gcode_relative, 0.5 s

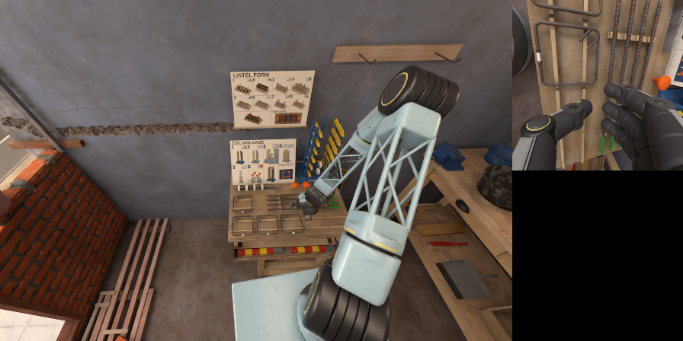R 551 -163 135, 31 -8 -95, 94 -10 32, 14, tips 0 -20 176, 30 18 178, 0 17 178, -30 17 178. Base. Camera 18 190 1079, 67 -11 -74, -16 -99 0

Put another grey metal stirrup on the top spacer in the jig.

G91 G1 X-71.5 Y63.8 Z-45.7 A1.7 B-1.4 C0.0 S14.1
